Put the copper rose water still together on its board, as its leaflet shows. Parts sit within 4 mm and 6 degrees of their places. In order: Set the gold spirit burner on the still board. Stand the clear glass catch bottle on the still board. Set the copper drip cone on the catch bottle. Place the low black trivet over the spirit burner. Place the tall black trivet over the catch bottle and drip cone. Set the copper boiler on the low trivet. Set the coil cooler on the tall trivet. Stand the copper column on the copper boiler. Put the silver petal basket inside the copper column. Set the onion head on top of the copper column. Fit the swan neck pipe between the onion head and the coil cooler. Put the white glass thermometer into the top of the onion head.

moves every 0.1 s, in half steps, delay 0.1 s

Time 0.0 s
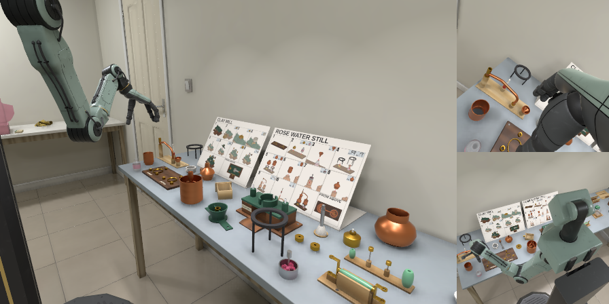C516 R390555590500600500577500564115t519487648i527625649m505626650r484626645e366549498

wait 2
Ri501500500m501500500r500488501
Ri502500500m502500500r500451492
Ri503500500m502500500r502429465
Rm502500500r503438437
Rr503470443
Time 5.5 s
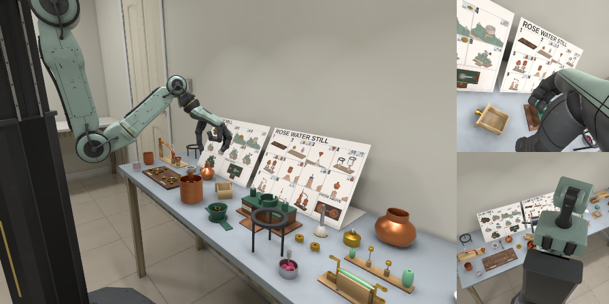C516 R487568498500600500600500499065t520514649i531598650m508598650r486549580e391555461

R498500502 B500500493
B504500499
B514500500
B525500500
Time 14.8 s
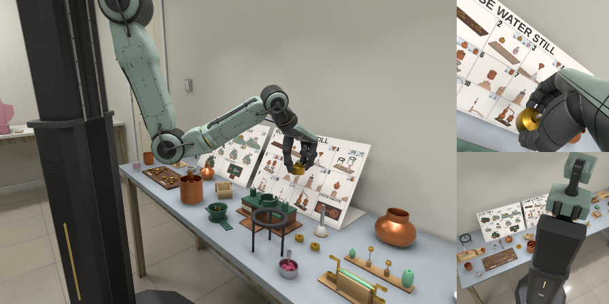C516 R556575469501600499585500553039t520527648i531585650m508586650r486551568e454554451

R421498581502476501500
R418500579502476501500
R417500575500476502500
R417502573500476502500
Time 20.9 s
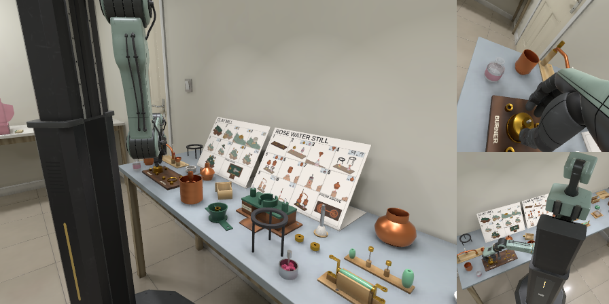C516 R409607579500600499485501599033t520529649i531582650m508581650r486548580e431555465

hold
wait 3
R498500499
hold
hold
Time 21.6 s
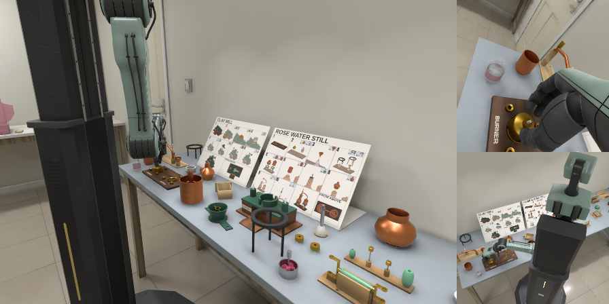C516 R408607578500600499485501599033t520530649i531582650m508581650r486548580e431555465

hold
R502488500502498500500
R502478500t500499500i500501500m500502500
R501480498502498500500t500496500i500504500m500505500
R501486498502496500500t500493500i500508500m500508500
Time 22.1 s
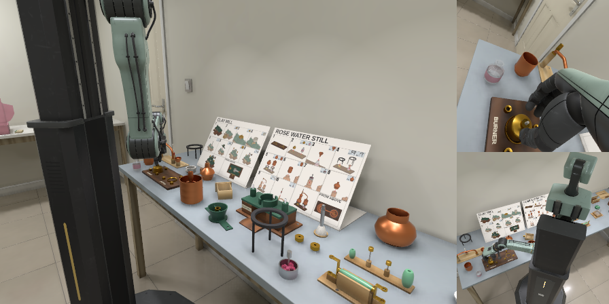C516 R409605578500600500484500599033t520530649i531582650m508582650r486548580e431555465

R501494498t500490500i500510500m500510500
Rt500489500i500511500m500511500
Rt500491500i500509500m500509500
hold
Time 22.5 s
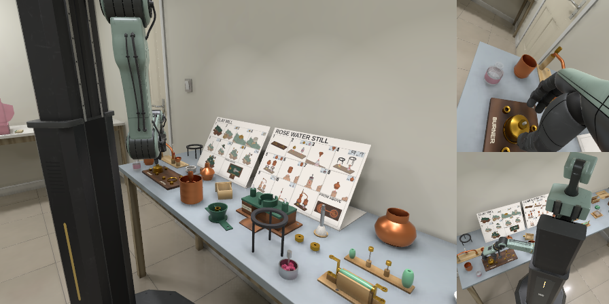C516 R409603578501600501482500598057t519518649i531595650m508594650r486548580e432555464

hold
hold
R500502500
R500512500
R500524500
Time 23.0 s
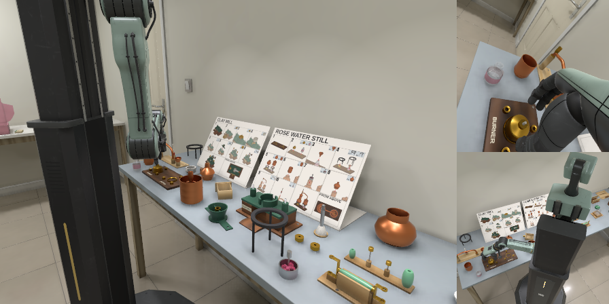C516 R409603578501600501482500598064t519515649i531598650m508598650r486548580e432555464

R500540498
R500548498
R500540500500500502500
R500524500
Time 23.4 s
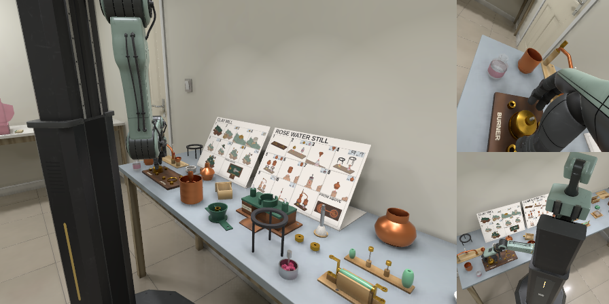C516 R409612578501600500482500598064t519515649i531598650m508598650r486548580e432555464

R500512500500500500500
hold
hold
Rt500505500i500499500m500498500
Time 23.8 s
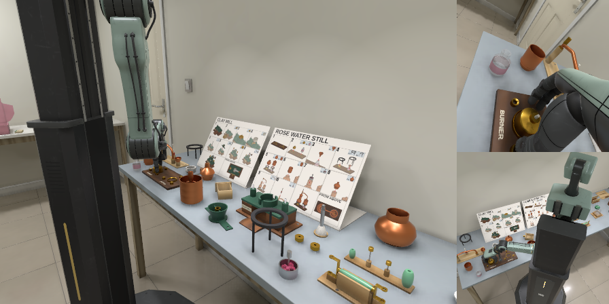C516 R409614578500600500482500598065t519514649i531598650m508598650r486548580e432555465

R501504498t500508500i500495500m500495500
Rt500512500i500492500m500491500
Rt500513500i500489500m500489500
Rt501500500i500489500m500489500
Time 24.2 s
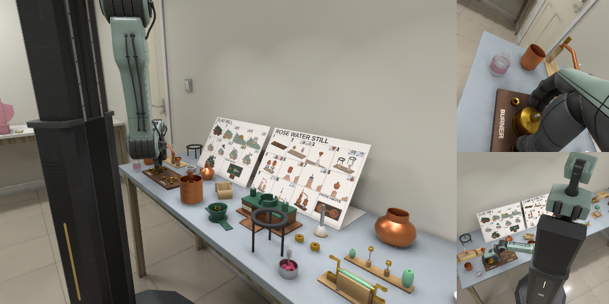C516 R409614578500600499482501598053t519518649i531591650m508590650r486548580e432555464

Ri500494500m500495500
Rt501501499m500499499
Rt501508499i500498499m500499499r500500499
Rt501515498i499495498m500496498r500500497
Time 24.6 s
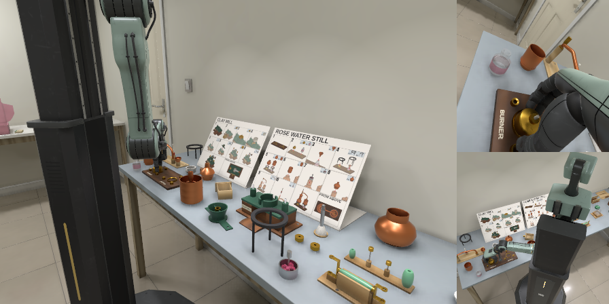C516 R409614578500600500482500598049t519516649i531585650m508585649r486548580e432555464

Rt501518498i499494499m500494499r500500496
Rt501511499i499496499m500497499
Rt501506500i500499500m500499500r500500496
R500502500i500498500r500501497
